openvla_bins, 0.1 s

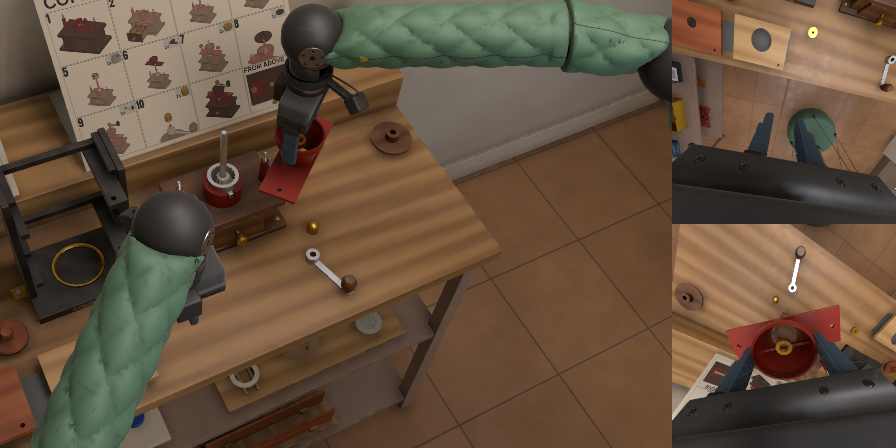R -56 -137 1343, -12 57 82, -33 75 -57, 80. L -205 124 1112, -13 56 82, 87 -33 36, 30. Camera 2065, 12 -56 -82

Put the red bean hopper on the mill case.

114 120 118 126 140 148 161 128 128 128 128 128 128 69
